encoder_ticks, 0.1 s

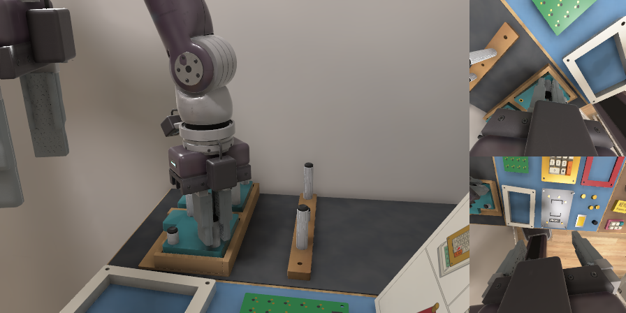R joints 6 0 35 125 0 20 -6, 307 -214 1087, 0 0 -100, 0 -100 0, 94. L joints -28 53 32 70 0 25 -37, 446 -17 908, 1 0 -100, -91 -42 0, 15. Torso joints 863. Camera 456 -548 1203, 4 94 -34, 100 -5 -3
2113,2052,2448,3466,2048,2273,1983,94,1729,2646,2416,2845,2048,2327,1622,15,863

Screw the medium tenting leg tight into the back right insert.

2113,2052,2448,3467,2048,2273,1983,94,1726,2646,2416,2846,2038,2325,1316,0,863
